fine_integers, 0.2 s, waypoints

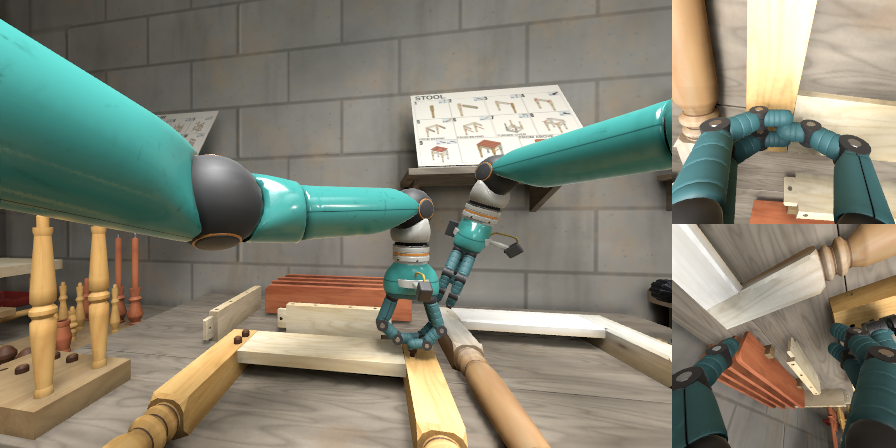R 730 -105 825, 23 28 -93, -93 36 -12, 98, tips 0 -58 145, 12 56 147, -12 57 147. L 615 -17 745, 0 0 -100, -13 99 0, 0, tips 0 2 124, 12 0 127, -12 0 127. Base. Head 12 0. Camera 180 19 959, 98 21 -1, 21 -98 0
73011,-10524,82510,-15991,22761,1416,9752,0,-5818,14534,1152,5619,14700,-1152,5669,14694,61525,-1675,74539,-2080,31309,-24,0,0,205,12373,1151,-10,12690,-1152,-3,12698,0,0,0,2111,78

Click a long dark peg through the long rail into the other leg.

73098,-10533,82450,-15992,22764,1424,9860,0,-5860,14524,1152,5655,14696,-1151,5705,14689,61495,-1745,73588,-2088,31357,15,0,0,-894,11863,1152,925,12217,-1152,939,12222,-1,-6,-1,2114,78
